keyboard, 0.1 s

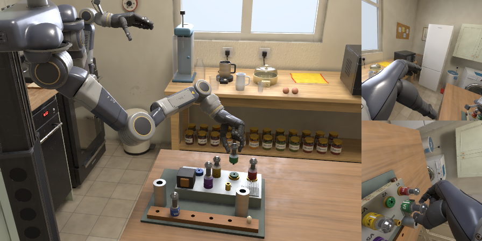R 180 621 1093, 4 83 -56, 100 0 6, 14, tips 16 25 124, 15 64 125, 7 45 62, -10 43 56, -22 42 51. L -175 286 1519, 68 55 -50, -73 38 -57, 96, tips 15 12 123, 21 -106 124, 4 -106 125, -13 -107 122, -28 -104 102. Base. Camera 797, -1 42 91, 100 2 0

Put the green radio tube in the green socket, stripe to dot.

R> d1 f9 w1 e3 x14
